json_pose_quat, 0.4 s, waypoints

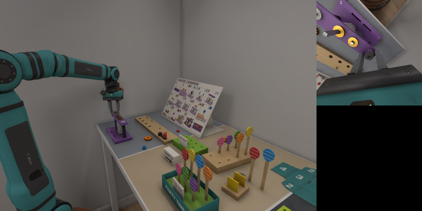R 541 161 924, 0 0 -100, -56 83 0, 34. Base. Camera -48 -721 1281, 71 63 -31, 66 -75 -4
{"arm": {"position": [0.541, 0.161, 0.924], "rotation": [0.000, 0.290, -0.957, 0.002], "gripper": 0.034}, "base": [0.000, 0.000, 0.000]}

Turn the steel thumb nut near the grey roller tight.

{"arm": {"rotation": [-0.001, 0.148, -0.989, 0.002], "gripper": 0.020}}
